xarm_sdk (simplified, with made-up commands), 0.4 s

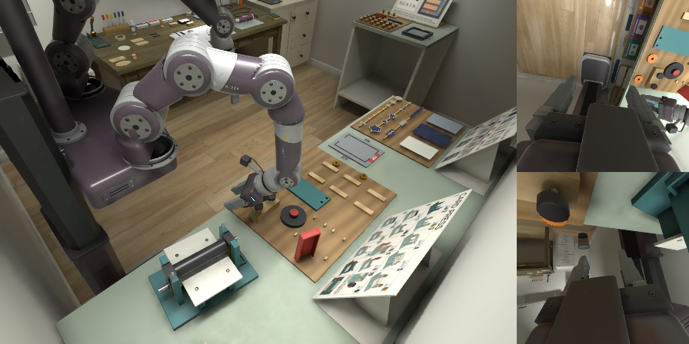R 237 -276 950, -35 62 -70, -86 -50 -1, 56. L 405 -42 1150, 1 0 -100, 0 -100 0, 94. Base. Camera -183 -767 1679, 53 49 -69, 71 -70 5
right.set_servo_cartesian([237.0, -275.7, 950.3, -179.0, 45.2, -59.2])
right.set_gripper_position(503)
left.set_servo_cartesian([404.7, -42.2, 1150.4, -179.9, -0.3, 0.0])
left.set_gripper_position(850)
base.move(0.0, 0.0, 0.0)

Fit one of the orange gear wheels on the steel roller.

right.set_servo_cartesian([244.3, -275.4, 948.6, -179.5, 45.4, -59.5])
left.set_servo_cartesian([413.0, -42.1, 1147.3, -179.9, 0.1, 0.0])
base.move(85.8, 1.8, 0.1)
